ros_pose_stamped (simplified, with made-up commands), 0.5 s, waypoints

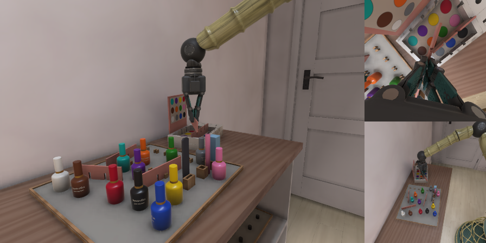R 715 -546 120, 0 2 -100, -86 -51 -1, 3. Camera 433 110 256, 44 -87 -21, -90 -44 -3
pose: {position: {x: 0.7154, y: -0.5456, z: 0.1199}, orientation: {x: -0.869, y: 0.495, z: 0.006, w: 0.008}}
gripper: {position: 0.0033}

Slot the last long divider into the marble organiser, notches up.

pose: {position: {x: 0.7537, y: -0.6089, z: 0.1126}, orientation: {x: -0.726, y: 0.687, z: 0.010, w: 0.013}}
gripper: {position: 0.0000}
